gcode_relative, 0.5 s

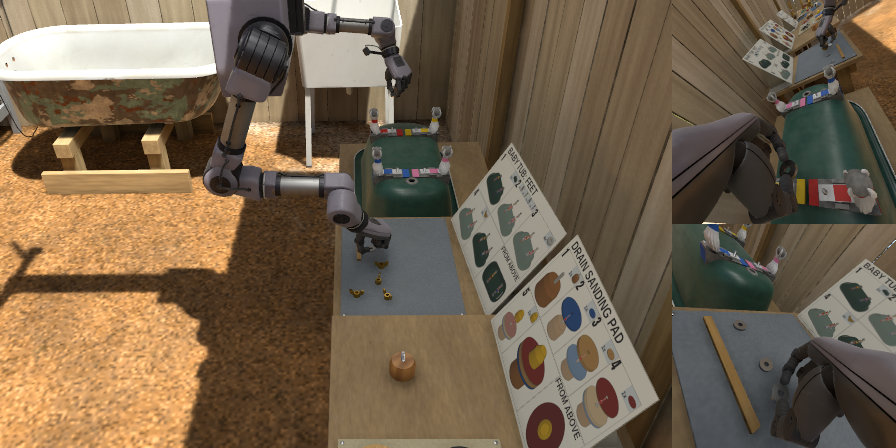R 296 -203 27, 0 0 -100, 86 50 0, 9, tips 15 29 108, 22 61 109, 5 44 65, -12 42 58, -27 39 53. L 397 504 168, 0 0 -100, -50 87 0, 9, tips 16 -28 108, 22 -60 110, 5 -45 64, -12 -42 57, -28 -39 52. Base. Camera 243 -1510 1111, -3 80 -60, 100 2 -3

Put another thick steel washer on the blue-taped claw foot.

T1 G91 G1 X69.6 Y9.1 Z70.9 A-0.1 B0.0 C3.1 S0.0
T2 G91 G1 X0.0 Y0.0 Z0.0 A0.0 B0.0 C0.0 S0.0
